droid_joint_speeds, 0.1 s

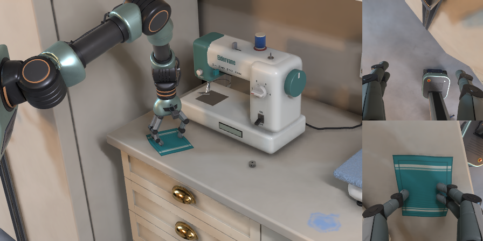R joints -57 131 90 131 -33 -114, 453 -500 18, 0 1 -100, -41 91 1, 54, tips 0 -36 145, 12 35 146, -12 35 146. L joints 51 0 49 0 -100 90, 657 237 24, 0 0 -100, 0 -100 0, 126, tips 0 75 145, 12 -74 147, -12 -74 147. Torso joints 775. Camera -1183 -598 1015, 87 3 -50, 0 -100 -7

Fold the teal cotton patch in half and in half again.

[0.05, -0.03, 0.15, -0.20, 0.04, 0.02, 0.58, 0.000, 0.000, 0.000, 0.000, 0.000, 0.000, 0.000, 0.000, 0.000, 0.00, 0.00, 0.01, 0.00, 0.00, 0.00, 0.00, 0.000, 0.000, 0.000, 0.000, 0.000, 0.000, 0.000, 0.000, 0.000, 0.000]
